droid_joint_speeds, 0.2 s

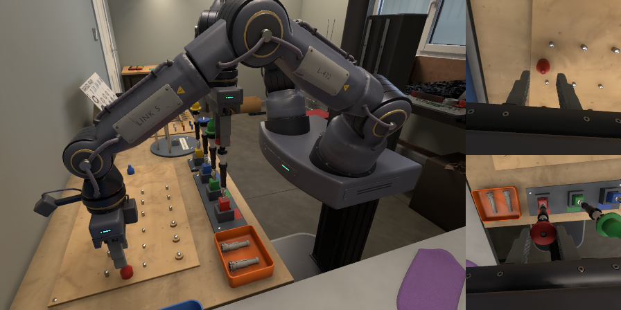R joints -42 42 7 91 -20 64 59, 377 94 1004, 0 0 -100, -1 -100 0, 37. L joints -7 64 -15 60 -7 57 4, 624 198 831, 0 0 -100, -1 -100 0, 38. Torso joints 524. Base. Camera 531 612 1230, -29 -84 -45, -94 33 0

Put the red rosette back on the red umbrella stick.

[0.00, 0.01, 0.00, 0.01, 0.00, -0.01, 0.00, 0.70, 0.00, 0.00, 0.00, 0.00, 0.00, 0.00, 0.00, 0.66, 0.000, 0.000, 0.000, 0.00]
